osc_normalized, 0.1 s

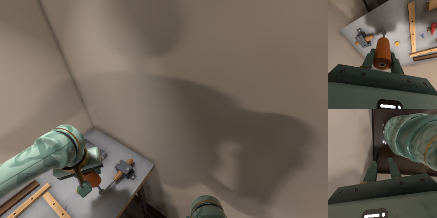R 214 -120 872, 1 0 -100, -94 34 -1, 33. L 372 210 1029, 20 6 -98, -28 96 0, 40. Base. Camera 112 -7 1518, 74 -6 -66, -8 -100 0

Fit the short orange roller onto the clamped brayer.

[0.000, 0.000, 0.000, 0.000, 0.000, 0.000, 0.41, 0.000, 0.000, -0.081, 0.000, 0.000, 0.000, 1.00, 0.000, 0.000, 0.000]
